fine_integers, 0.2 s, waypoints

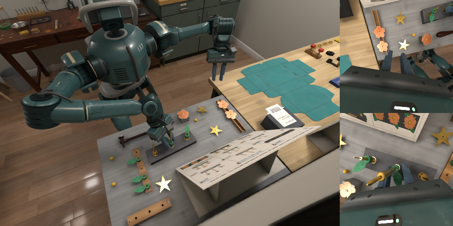R 483 -59 56, 42 15 -90, 32 -95 -1, 30. L 420 273 192, 27 -22 -93, -63 -77 0, 22. Base. Camera 749 -252 694, -49 36 -79, 62 78 -2
48284,-5909,5600,-29445,-4788,-6889,2987,42000,27273,19186,28029,-10019,5142,2223,0,0,0

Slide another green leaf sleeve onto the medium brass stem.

48234,-5917,5799,-29451,-4784,-6899,2987,42003,27280,19182,28029,-10018,5141,2223,-3,7,1
